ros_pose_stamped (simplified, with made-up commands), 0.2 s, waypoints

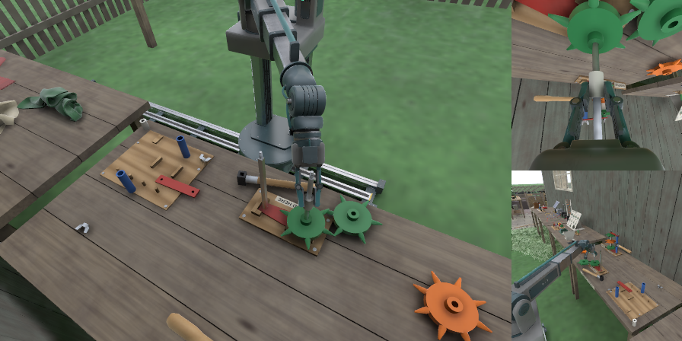R 761 529 908, 60 34 -73, -50 87 0, 23. Base. Camera 1124 645 1465, -53 -38 -76, -51 86 -7
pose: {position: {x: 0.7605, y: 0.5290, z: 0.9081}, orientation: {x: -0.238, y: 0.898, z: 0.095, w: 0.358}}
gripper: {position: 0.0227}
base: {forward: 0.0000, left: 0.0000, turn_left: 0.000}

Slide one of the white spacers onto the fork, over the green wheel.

pose: {position: {x: 0.7596, y: 0.5286, z: 0.8621}, orientation: {x: -0.238, y: 0.898, z: 0.095, w: 0.357}}
gripper: {position: 0.0001}
base: {forward: 0.0001, left: -0.0007, turn_left: 0.000}
